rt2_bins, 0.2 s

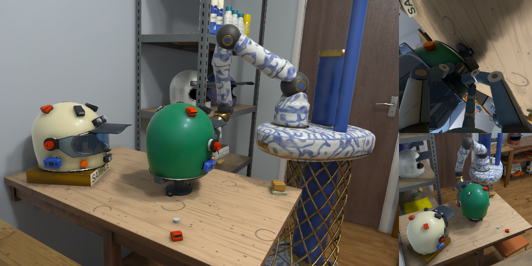R 423 -109 114, 66 40 -64, -71 60 -36, 27, tips 0 -30 145, 0 0 130, -19 27 143. Base. Camera 928 876 429, -44 -87 -21, -90 44 5

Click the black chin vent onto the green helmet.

0 119 120 125 128 128 128 230 128 106 139 128 129 126 107 154 144 128 128 128
